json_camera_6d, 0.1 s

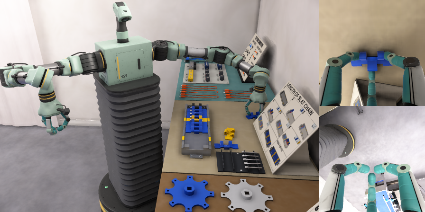R -426 107 1133, 4 89 45, -85 27 -45, 12, tips 0 -14 132, 12 7 132, -12 7 133. L 566 46 1604, 4 89 46, 78 -32 54, 56, tips 0 38 146, 32 -20 146, -28 -16 145. Base. Camera 807, -4 -89 -45
{"right": {"position": [-0.426, 0.107, 1.133], "rotation": [0.527, 0.366, -0.767, -0.849, 0.270, -0.455], "gripper": 0.012, "thumb": [0.000, -0.014, 0.132], "index": [0.012, 0.007, 0.132], "middle": [-0.012, 0.007, 0.133]}, "left": {"position": [0.566, 0.046, 1.604], "rotation": [-0.626, -0.337, 0.703, 0.779, -0.316, 0.542], "gripper": 0.056, "thumb": [0.000, 0.038, 0.146], "index": [0.032, -0.020, 0.146], "middle": [-0.028, -0.016, 0.145]}, "base": [0.000, 0.000, 0.000]}

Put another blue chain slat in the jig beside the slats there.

{"right": {"position": [-0.426, 0.107, 1.133], "rotation": [0.527, 0.366, -0.767, -0.849, 0.270, -0.455], "gripper": 0.012, "thumb": [0.000, -0.014, 0.132], "index": [0.012, 0.007, 0.133], "middle": [-0.012, 0.007, 0.133]}, "left": {"position": [0.566, 0.042, 1.602], "rotation": [-0.626, -0.338, 0.703, 0.779, -0.315, 0.542], "gripper": 0.041, "thumb": [0.000, 0.023, 0.143], "index": [0.016, -0.007, 0.141], "middle": [-0.018, -0.011, 0.143]}, "base": [0.000, 0.000, 0.000]}
